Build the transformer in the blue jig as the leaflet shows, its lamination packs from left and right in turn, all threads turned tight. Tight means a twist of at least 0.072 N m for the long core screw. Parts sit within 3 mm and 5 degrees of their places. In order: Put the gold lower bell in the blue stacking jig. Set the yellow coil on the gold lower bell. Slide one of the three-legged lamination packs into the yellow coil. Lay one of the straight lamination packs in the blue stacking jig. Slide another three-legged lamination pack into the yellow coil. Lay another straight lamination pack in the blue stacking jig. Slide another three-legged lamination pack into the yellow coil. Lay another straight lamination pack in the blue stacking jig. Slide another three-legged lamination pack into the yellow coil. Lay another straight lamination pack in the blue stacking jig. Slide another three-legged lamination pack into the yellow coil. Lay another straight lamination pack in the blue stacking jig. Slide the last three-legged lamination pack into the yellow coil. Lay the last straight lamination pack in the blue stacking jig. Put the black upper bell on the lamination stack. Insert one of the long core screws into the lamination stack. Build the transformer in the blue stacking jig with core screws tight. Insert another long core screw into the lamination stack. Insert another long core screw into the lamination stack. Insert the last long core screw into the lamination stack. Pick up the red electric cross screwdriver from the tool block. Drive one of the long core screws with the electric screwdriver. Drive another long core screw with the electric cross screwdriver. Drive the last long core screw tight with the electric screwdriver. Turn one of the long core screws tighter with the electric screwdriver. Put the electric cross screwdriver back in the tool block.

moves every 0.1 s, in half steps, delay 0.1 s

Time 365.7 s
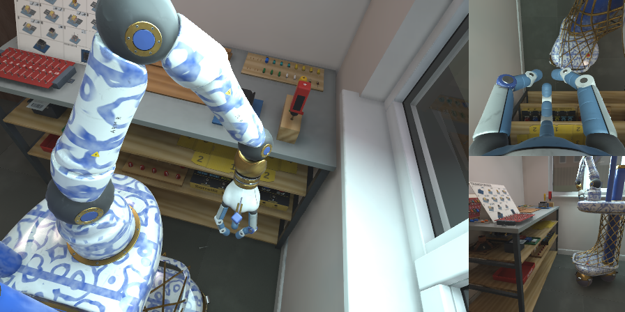C551 R512668321491593463426519564019t500483646i515509647m485508646e470545332

B487500500
hold
hold
hold
hold
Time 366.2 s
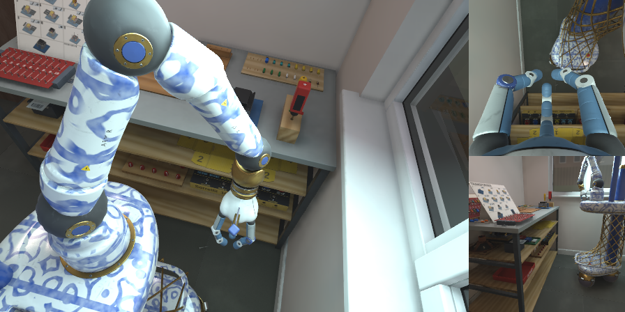C551 R511668318491593463426519564019t500483646i515509647m485508646e469545329

hold
Rt500495502i504503502m495503502
Rt500477506i520512505m480512506
Rt500458505i539523504m461523505
Rt500449500i547527499m453527499
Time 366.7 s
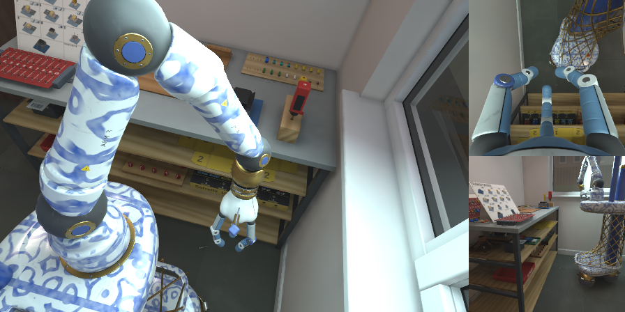C551 R511668318491593463426519564063t500460652i534520652m466520652e469545329

Rt500461495i537521494m463521494
Rt500476494i521512494m479512494
Rt500488496
hold
hold
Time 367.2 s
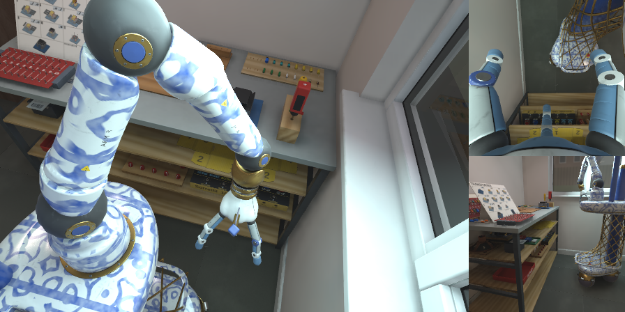C551 R511668318491593463426519564142t500417646i570541647m429541647e469545329

R496512512502502499500t500514500i495497500m504498500
R493528529503506498500i490494500m509495500
R488550551507510496500t500512500i490494500m509495500
R483566569509514496500t500507499i491495499m509495499
R476580580511518495500t500505500i491495500m509495500
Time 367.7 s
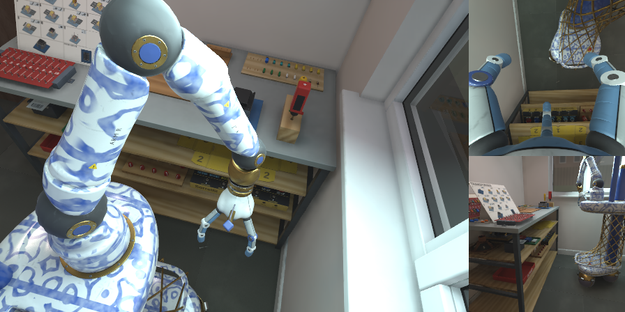C551 R509678327491594467431518570121t500433647i559534647m440535647e474549335

R476586588512518492500t500505500i490494500m509495500
R474590591512518492500t500505500i490494500m510494500
R472592592513518494500t500506500i490494500m509495500
R475592593514520493500t500507500i490494500m509495500
R474590591514520493500t500508500i490494498m510494500
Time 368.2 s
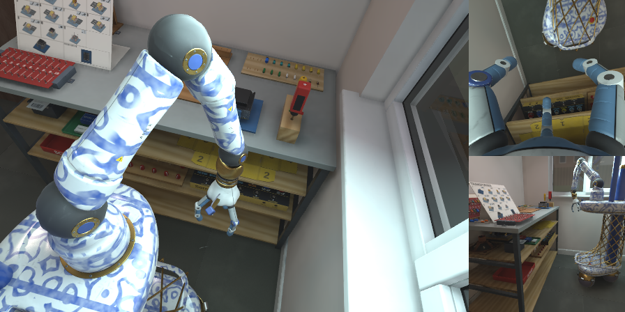C551 R502701351492597477444514582092t500442647i544525647m454527647e483564353

R474590591514520493500t500508500i490494494m510494497
R475590593514520493500t500508500i490494490m510494493
R477590592514518493500t500508500i489494488m510494488
R476590590514518493500t500511496i490494492m510494489
R474588591514518493500t500512491i490495496m510494493
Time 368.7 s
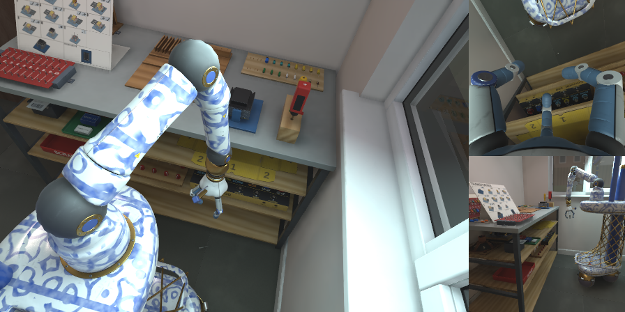C551 R496725375495599489460508591057t500456646i527515634m471517636e485584369

R476588590512520492500t500511489i492495499m509495497
R477584585512518492500t500511490i490494499m508495499
R478576576512516492500t500509494i495497499m507496499
R485556560511512495500t500507498i495497500
R490538543508508497500t500505499m505497500
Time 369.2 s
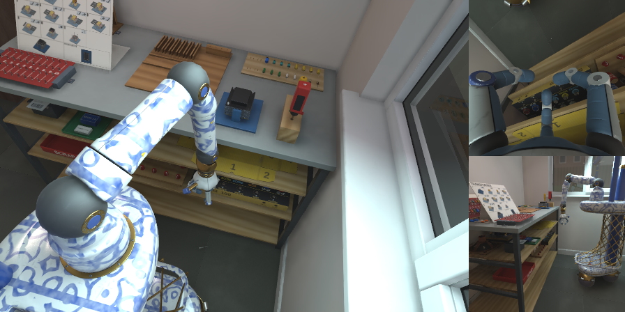C551 R491745395500600498475502597028t500473633i516509633m482510633e479603381

R494518520t500505500i498499500
R497506507t500504500
R501500502502500499500t500506500
Rt500506500
Rt500501500
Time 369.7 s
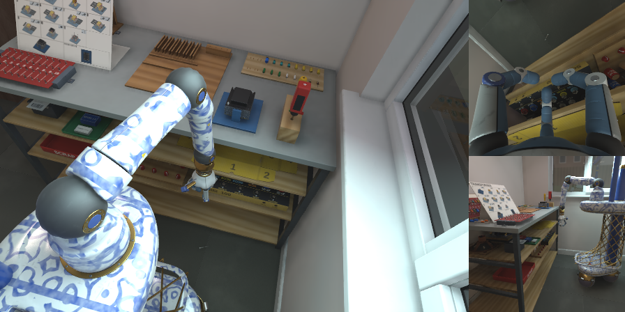C551 R490748398500600500476500597020t500480633i514508633m486508633e478606382

R500502500t500501499i496498498m504498498
R500508500t500502500i499500500m500500499e498508501
R500516500i501500500m499501500e498516501
R500522500i502501501m498501501e498522501
R500528500e500528500
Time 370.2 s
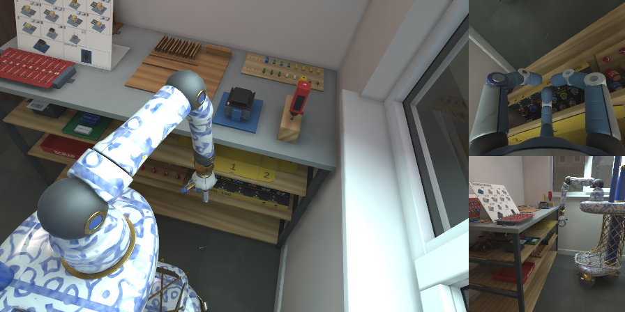C551 R490751398500600500476500597017t500483633i514508632m486508632e478609383

R500536500e500536500
R499542498e500542500
R500546500e500546500
R500550500e500550500
R500550500e500550500
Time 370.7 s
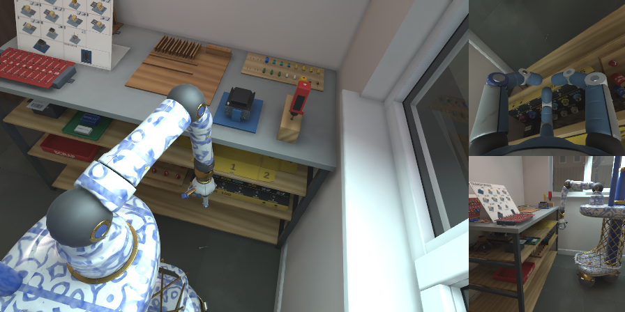C551 R490762398500600500476500597017t500483633i514508633m486508633e478621383

R499548498e500548500
R500546500e500546500
R500544500e500544500
R500542500e500542500
R500540500e500540500
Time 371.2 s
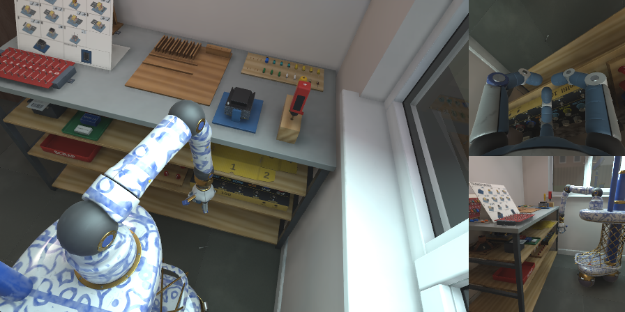C551 R490774398500600500476500597017t500483633i514508633m486508633e478633383

R500538500e500538500
R500536500e500538500
R500538500e500540500
R500538500e500540500
R500540500e500540500
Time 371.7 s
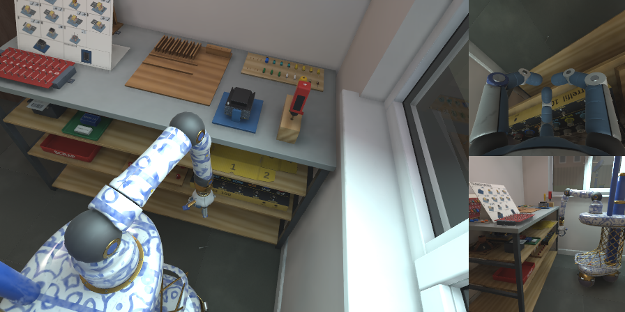C551 R490784398500600500476500597017t500483633i514508633m486508633e478643383

R500540500e500540500
R500540500e500540500
R500540500e500540500
R500542500e500542500
R500540500e500540500
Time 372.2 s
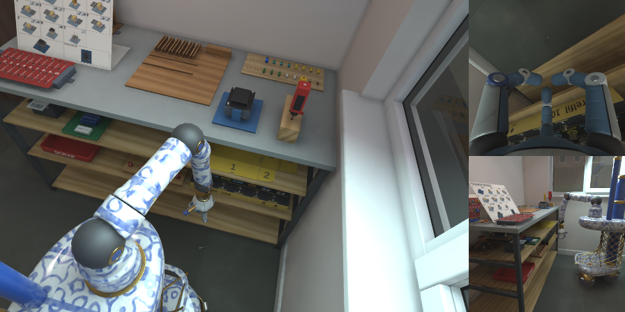C551 R490795398500600500476500597017t500483633i514508633m486508633e478654383

R500536500e500538500
R500536500e500538500
R500540500e500540500
R500542500e500542500
R500540500e500540500
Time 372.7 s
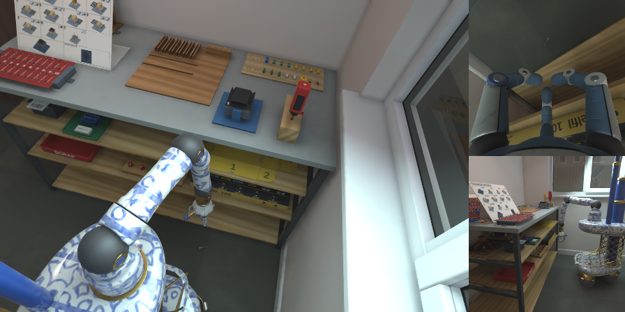C551 R490806398500600500476500597017t500483633i514508633m486508633e478664383

R500536500e500536500
R500532500e500534500
R500536500e500536500
R500538500e500538500
R500538500e500538500
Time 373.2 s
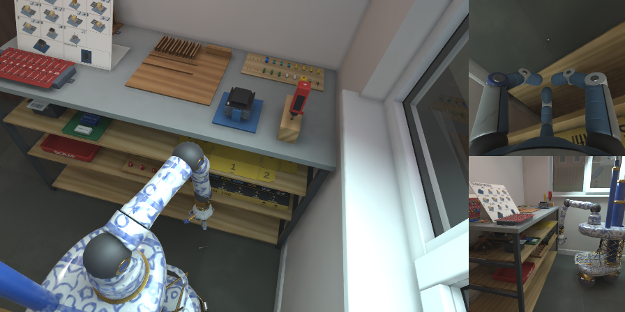C551 R490815398500600500476500597017t500483633i514508633m486508633e478674383

R500536500e500538500
R500536500e500536500
R499536498e500536500
R499536498e500536500
R500534500e500534500
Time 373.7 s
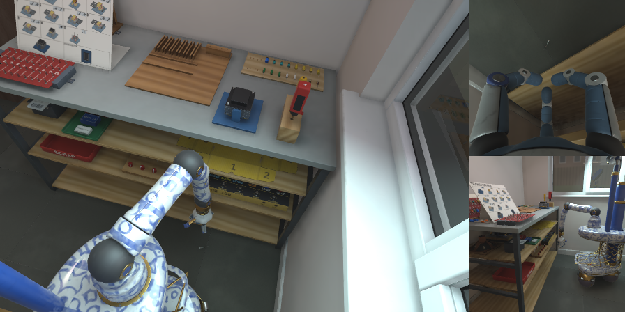C551 R490825398500600500476500597017t500483633i514508633m486508633e478683383

R500532500e500534500
R500534500e500536500
R500538500e500540500
R500540500e500540500
R500540500e500540500
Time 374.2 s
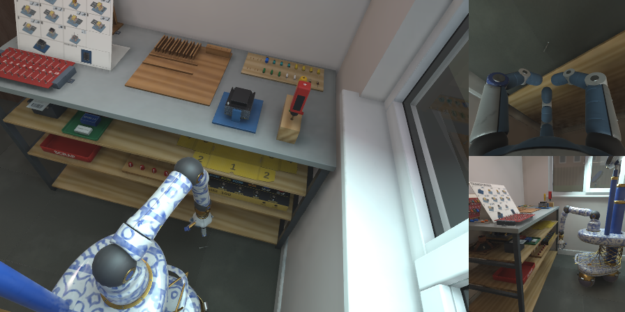C551 R490834398500600500476500597017t500483633i514508633m486508633e478693383

R500538500e500538500
R500538500e500538500
R500538500e500538500
R500534500e499534498
R500528500e499530498
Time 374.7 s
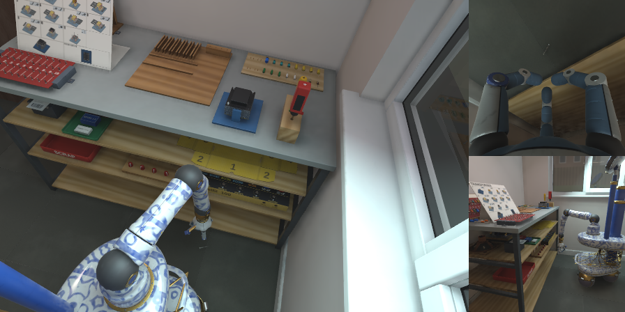C551 R490843398500600500476500597017t500483633i514508633m486508633e478701383

R500522500e499522498
R500514500
R500508500
hold
hold
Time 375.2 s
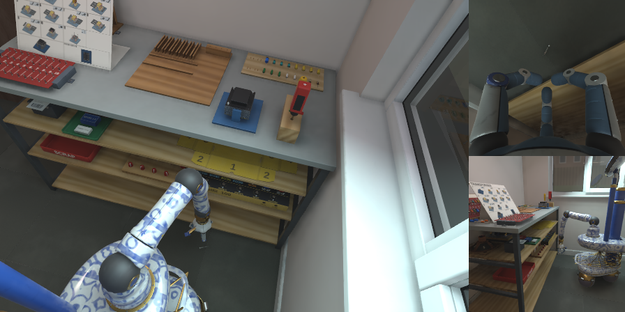C551 R490847398500600500476500597017t500483633i514508633m486508633e478706383

hold
Re500502500
R500510500e500510500
R500524500e500526500
R500540500e500540500
R500552500e500552500
R500552500e500552500
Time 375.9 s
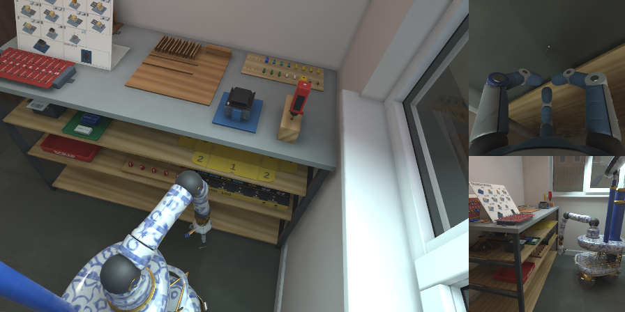C551 R490854398500600500476500597017t500483633i514508633m486508633e478713383

R500548500e500548500
R500544500e500544500
R500544500e500544500
R500542500e500544500
R500542500e500542500
